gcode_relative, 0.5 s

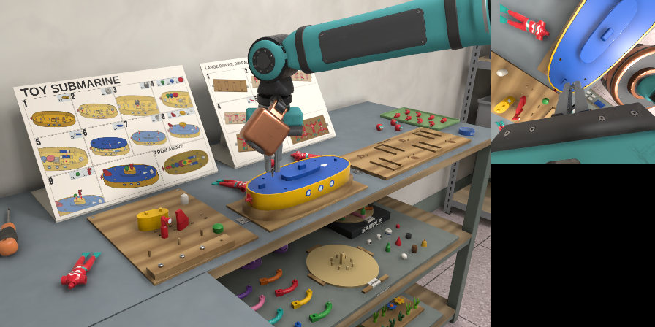R 671 -2 105, 0 0 -100, -83 -56 0, 7. Base. Camera 255 755 460, 50 -78 -38, -84 -54 -1

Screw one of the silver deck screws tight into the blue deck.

G91 G1 X-6.5 Y-89.4 Z11.7 A-0.2 B0.0 C21.6 S0.2
